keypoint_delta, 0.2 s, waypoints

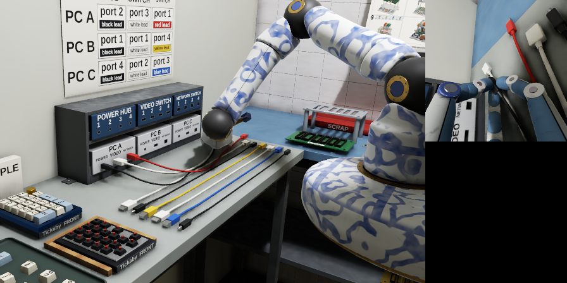R 35 357 1221, 3 39 92, -1 92 -39, 8, tips 0 -14 144, 11 3 146, -11 3 146. Base. Camera 383, 2 29 96, 100 -6 0

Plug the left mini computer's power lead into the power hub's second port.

R500495500500508497500493503t500505498i484495492m516494491
